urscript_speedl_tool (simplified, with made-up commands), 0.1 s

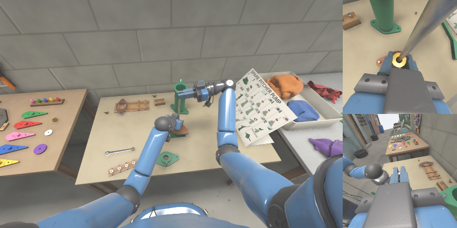R 43 459 492, -98 17 -10, -10 0 100, 7. L 41 669 491, 35 71 61, 87 0 -50, 38. Base. Camera 786, 0 78 63, 100 0 0

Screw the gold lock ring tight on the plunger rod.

right: speedl(in_tool([0.000, 0.000, 0.000, 0.00, 0.00, 0.00]), a=5)
right: rq_move(196)
left: speedl(in_tool([0.000, 0.000, 0.000, 0.00, 0.00, 0.00]), a=5)
left: rq_move(166)
set_base([0.000, 0.000, 0.00])
